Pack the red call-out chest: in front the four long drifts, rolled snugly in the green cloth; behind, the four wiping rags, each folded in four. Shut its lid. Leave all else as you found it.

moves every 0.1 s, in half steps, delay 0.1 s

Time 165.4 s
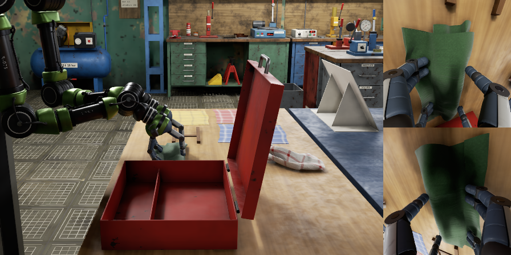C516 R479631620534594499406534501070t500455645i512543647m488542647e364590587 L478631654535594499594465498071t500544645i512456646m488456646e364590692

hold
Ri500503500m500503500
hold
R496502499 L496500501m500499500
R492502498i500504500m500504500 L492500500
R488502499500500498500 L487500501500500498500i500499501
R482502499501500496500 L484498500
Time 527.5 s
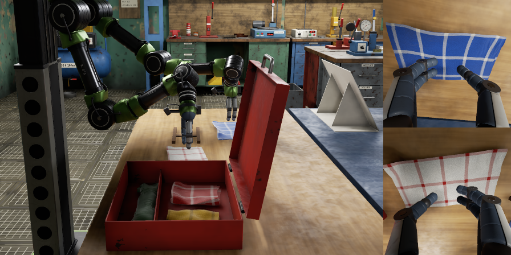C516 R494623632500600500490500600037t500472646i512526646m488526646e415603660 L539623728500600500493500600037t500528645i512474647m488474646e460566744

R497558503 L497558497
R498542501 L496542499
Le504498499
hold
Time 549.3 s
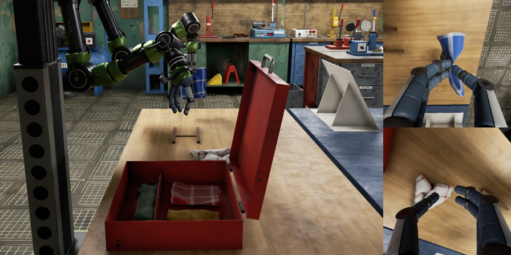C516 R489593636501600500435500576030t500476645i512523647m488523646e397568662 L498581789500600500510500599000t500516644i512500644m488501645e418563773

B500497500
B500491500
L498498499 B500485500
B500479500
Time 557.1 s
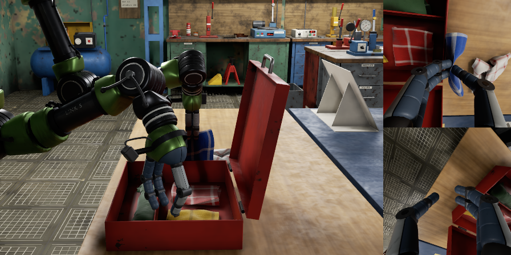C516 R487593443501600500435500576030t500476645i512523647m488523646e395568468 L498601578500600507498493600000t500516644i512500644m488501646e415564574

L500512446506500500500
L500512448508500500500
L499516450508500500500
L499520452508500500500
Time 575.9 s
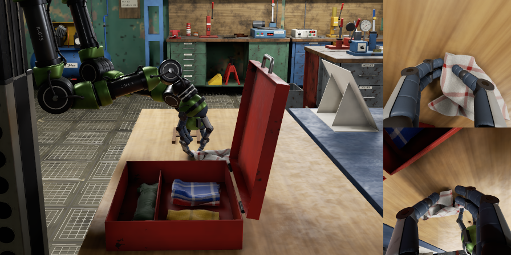C516 R501610598506599516407500537030t500476645i512523646m488523647e398568577 L500635643501600500590500543015t500517646i512485647m488484646e408566674

Lt500495500i500505500m500505500
Lt500495500i500505500m500505500
Lt500494500i500505500m500505500
Lt500494500i500506500m500505500
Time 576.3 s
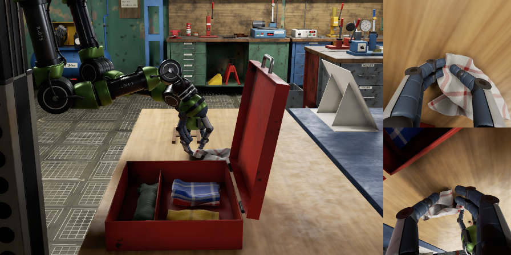C516 R501610598506599516407500537030t500476645i512523646m488523647e398568577 L500635643501600500590500543006t500513646i512490647m488490647e408566674

L496506501t500494500i500507500m500506500
Lt500493499i500507499m500506499
Lt500498499i500508499m500507499
Lt500493497i500507497m500505498
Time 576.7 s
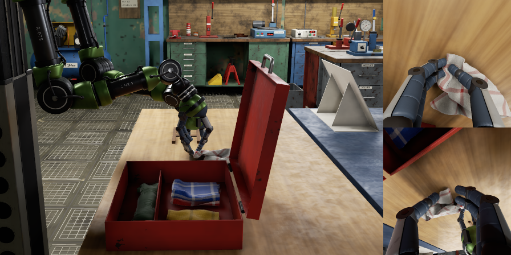C516 R501609598506598516407500537030t500476645i512523646m488523647e398568577 L500634643500600500590500543000t500510647i512492648m488494648e408566674

Lt500487494i500512495m500509496
Lt500480490i500516492m500513493
Lt500480490i500516492m500514493
hold
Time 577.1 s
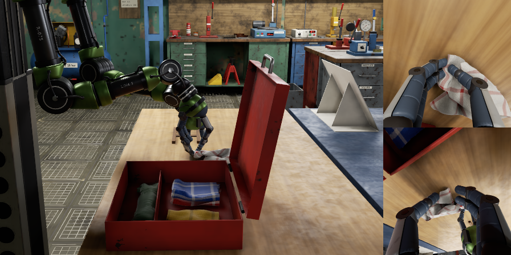C516 R501610598506599516407500537030t500476645i512523646m488523647e398568577 L500635643500600500590500543000t500509646i512493647m488496647e408565674

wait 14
L498500508500504500500
L500494516500510500500
L504490530500518500500
L508488539500524500500
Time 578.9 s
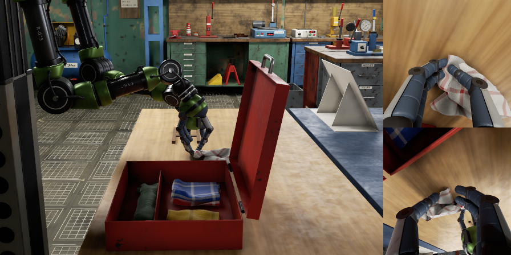C516 R501610598506599516407500537030t500476645i512523646m488523647e398568577 L500634644500600500592500540000t500508646i512493647m488496647e408566674

L511490544500530500500
L512492549501532498500
L514494549501534498500
L515496552501534498500
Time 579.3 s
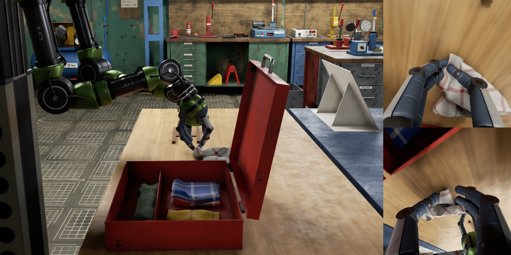C516 R501610598506599516407500537030t500476645i512523646m488523647e398568577 L502633651500600500597500525000t500508646i512494647m488496647e405566677

L517498552500536500500
L517498552500534500500
L514498547500530500500
L510498538501524498500
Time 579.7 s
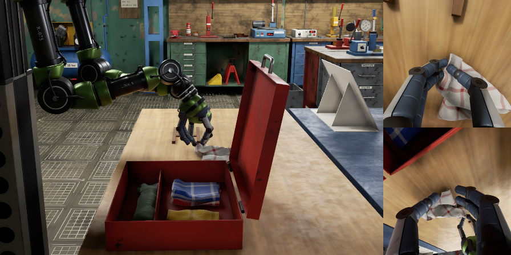C516 R501610598506599516407500537030t500476645i512523646m488523647e398568577 L505633659500600500600500506000t500508645i512494647m488496647e404567680

L506498524
hold
hold
hold
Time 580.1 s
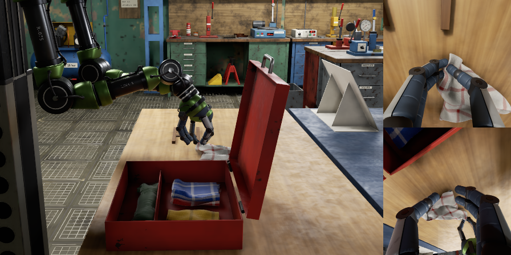C516 R501610598506599516407500537030t500476645i512523646m488523647e398568577 L506633663500600500600500498000t500507645i512494647m488496647e404567681

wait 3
R501502513498496501500
R503506526496492501500
R509514544491486502500
R510522555487482503500
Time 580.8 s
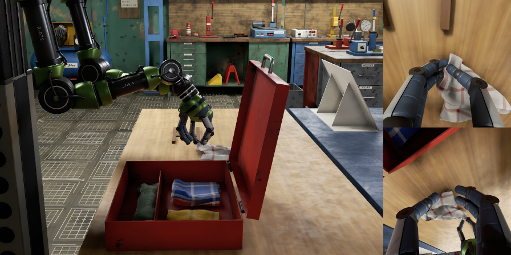C516 R501610600506599515407500536030t500476645i512523646m488523647e399568577 L506633663500600500600500498000t500507645i512494647m488496647e404567681

R512528561484478504500
R512532561484478504500
R509538556486480505500
R509542550489484503500
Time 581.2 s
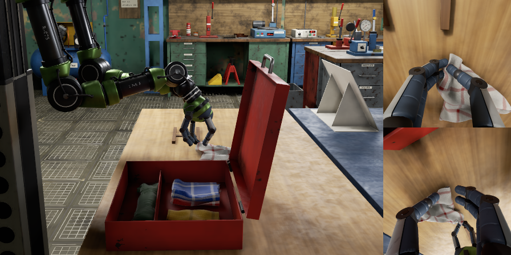C516 R503614609502600508403500525030t500476645i512523646m488523647e404567580 L506633663500600500600500498000t500507645i512494647m488496647e404567681

R508550546491488502500
R507552541494490500500
R505550535494492500500
R503540526
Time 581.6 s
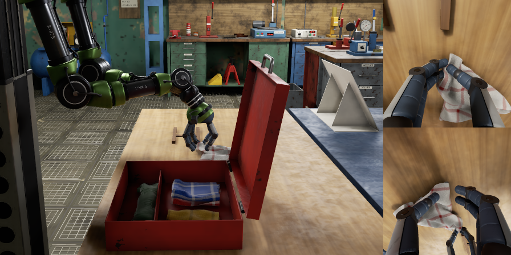C516 R505622616500600502402500518030t500476646i512523646m488523647e408566584 L506633663500600500600500498000t500507645i512494647m488496647e404567681

R502526515
R500512506498498499500
hold
hold
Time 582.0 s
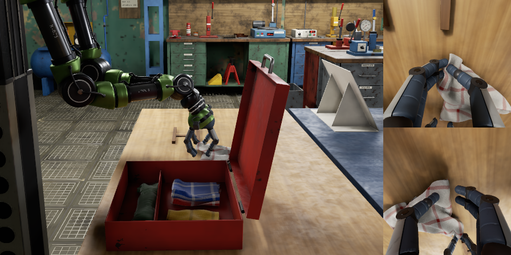C516 R506627620500600500401500515030t500476646i512523646m488523647e410565585 L506633663500600500600500498000t500507645i512494647m488496647e404567681

hold
R498508499
R498518499
R498526499
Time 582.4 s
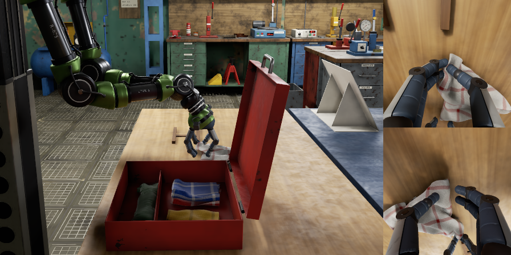C516 R506628620500600499401500515030t500476646i512523646m488523647e410565585 L506633663500600500600500498000t500507645i512494647m488496647e404567681

R498528499
hold
R498510499
hold
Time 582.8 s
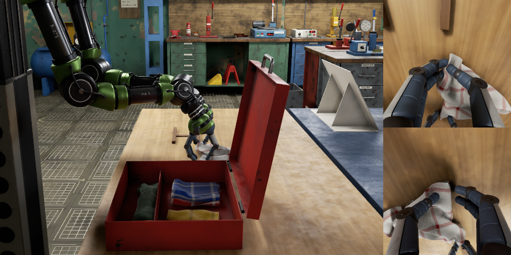C516 R506632620500600500401500515030t500476646i512523646m488523647e411565586 L506633663500600500600500498000t500507645i512494647m488496647e404567681

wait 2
R498502499
R498504499
R498506499
R498508499
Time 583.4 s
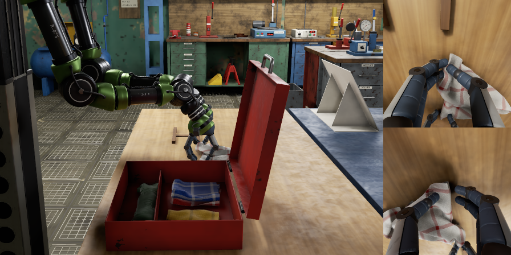C516 R506633620500600499401500515030t500476646i512523646m488523647e411565586 L506633663500600500600500498000t500507645i512494647m488496647e404567681

R498510499
R498510499
R498508499
R498506499
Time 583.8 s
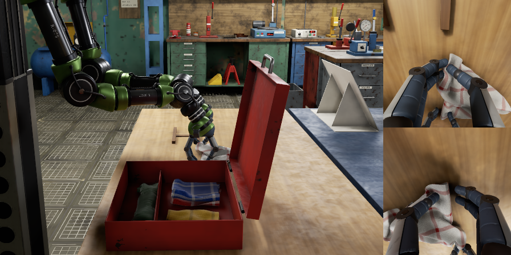C516 R506634620500600500401500515030t500476646i512523646m488523647e411565586 L506633663500600500600500498000t500507645i512494647m488496647e404567681

R498504499
hold
hold
Rt500504500i500497500m500496500 L500500500
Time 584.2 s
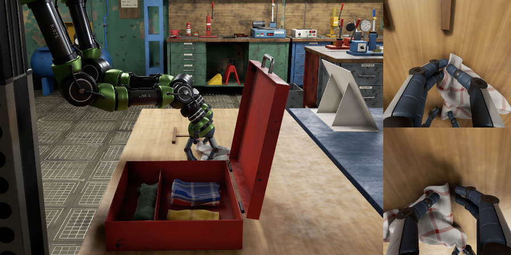C516 R506635620500600500401500515029t500476645i512523646m488523646e411565586 L506633663500600500600500498000t500507645i512494647m488496647e404567681

Rt500505500i500496500
Ri500496500m500495500
Rt500505500i500496500m500495500
Rt500505500i500496500m500496500
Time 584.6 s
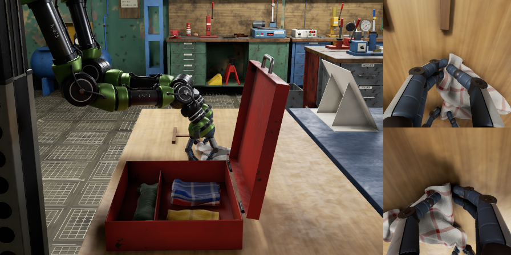C516 R506635620501600500401501515022t500480645i512520646m488519646e411565586 L507633663500600500600500498000t500507645i512494647m488496647e404567681

R494504498t500505500i500496500m500496500
Rt500505500i500496500m500496500
Rt500505500i500496500m500496500
Rt500505500i500496500m500495500
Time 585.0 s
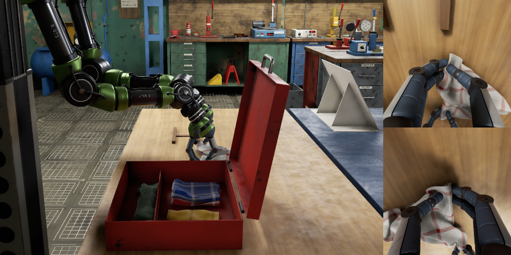C516 R506635620501600500401501515014t500484646i512515646m488515646e411565586 L506633663500600500600500498000t500507645i512494647m488496647e404567681

Rt500505500i500496500m500495500
Rt500505500i500496500m500495500
Rt500506500i500496500m500495500
Rt500506500i500496500m500495500
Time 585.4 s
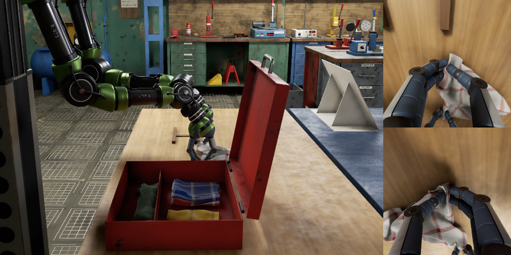C516 R506635620501600500401501515005t500488646i512511646m488510647e411565586 L506633663500600500600500498000t500507645i512494647m488496647e404567681

Rt500506500i500495500m500495500
Rt500507499m500494499
Rt500503499i500493499m500492499
Ri500492499
Rt500504498i500497498m500496498
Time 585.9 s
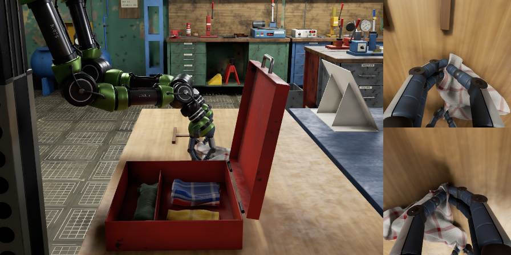C516 R506634620501600500401501515001t500490647i512509648m488508648e411565586 L506633663500600500600500498000t500507645i512494647m488496647e404567681

Rt500511495i500493496m500492496
Rt500518492i500489494m500488494
Rt500522490i500485493m500484493
Rt500521490
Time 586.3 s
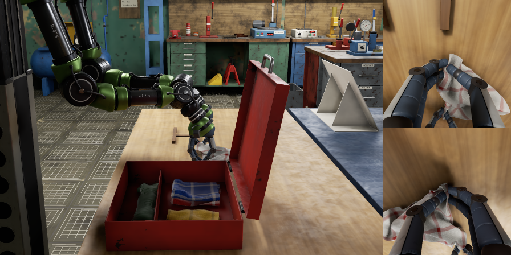C516 R506635620501600500401501515001t500490647i512509647m488507648e411565586 L507633663500600500600500498000t500507645i512494647m488496647e404567681

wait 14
R495492496499496502500 L496490501
R493476496499488502500 L493478502
R492450492500480500500 L491460504499498502500
R491428489500474500500 L488444505499496502500
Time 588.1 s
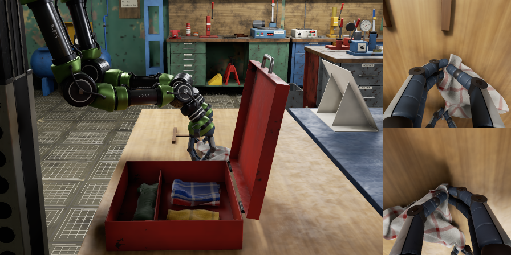C516 R506633619500600499401500511000t500491646i512508647m488507648e411565586 L506631664500600500600500498000t500507645i512494647m488496647e404567681

R490414485500478500500 L487430503500496500500
R488410482 L485422500
R487410480 L487416494
R487410480 L488412492
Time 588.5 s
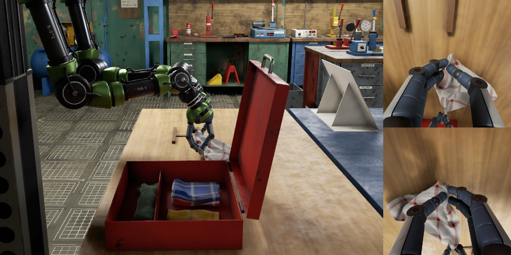C516 R504620617500600500400500501000t500491646i512508647m488507648e407566583 L504620664500600500600500500000t500507645i512494647m488496647e402567682

R485410477 L486408490
R484412477 L484408489
R481412478500500500500 L482408489
R478410482 L478408490
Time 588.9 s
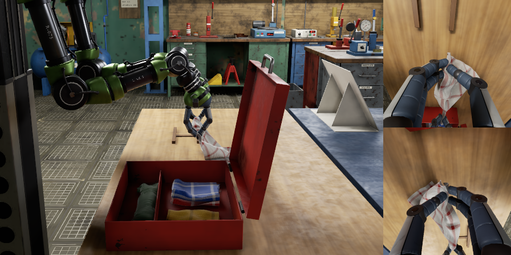C516 R502605614500600500400500500000t500491646i512508647m488507648e406566582 L502606663500600500600500500000t500507645i512494647m488496647e402567681

R475408485501500498500 L473408493500500500500
R470406488 L471406494499500498500
R465408491501500498500 L466408495
R461408491499500498500 L462408494499500498500
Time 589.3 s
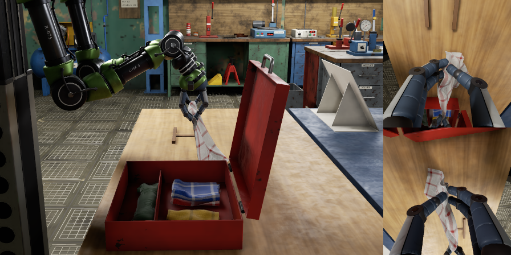C516 R499591611501600500400501500000t500491646i512508647m488507648e405567582 L499591661501600500600499500000t500507645i512494647m488496647e402567681

R456414492499500498500 L456414494501500498500
R452422493499500498500 L452422493501500496500
R448432494501500496500 L448434494
R444442493501500496500 L443442495501500496500
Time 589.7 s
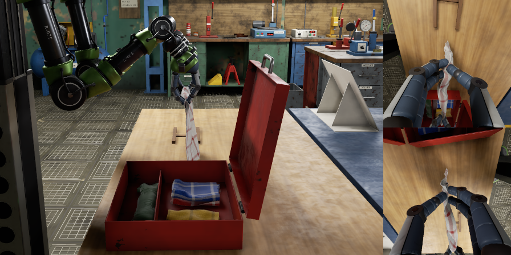C516 R492577610503600500400503500000t500491646i512508647m488507648e405567582 L492577660503600500600497500000t500507645i512494647m488496647e402567681

R435452495499500496500 L435450497499500496500
R426458497499500496500 L426456497499500496500
R416464498499500496500 L416464498499500496500
R409468498499500496500 L409468498501500496500
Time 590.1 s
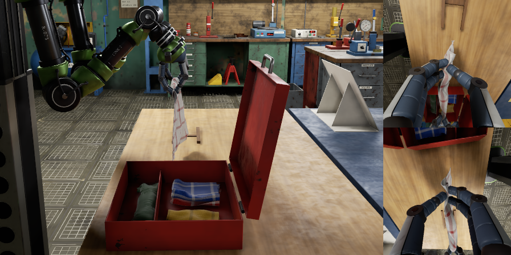C516 R482569609506600500400506500000t500491646i512508647m488507648e400567580 L482569660506600499600494500000t500507645i512494647m488496647e397568681

R418476498499500496500 L415476500501500496500
R432484500501500496500 L432484500
R456492501501500498500 L456492501501500498500
hold
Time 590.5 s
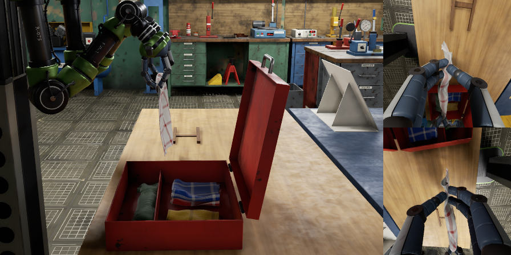C516 R469566609509600500400509500000t500491646i512508647m488507648e392568577 L469566660509600500600491500000t500507645i512494647m488496647e388569684

hold
hold
hold
R496498499
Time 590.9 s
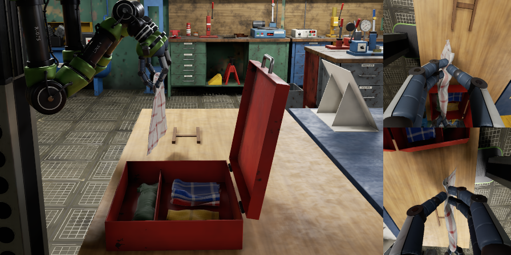C516 R468565609509600500400509500000t500491646i512508647m488507648e390569576 L468566660509600500600491500000t500507645i512494647m488496647e386569685

L496498499
hold
hold
hold
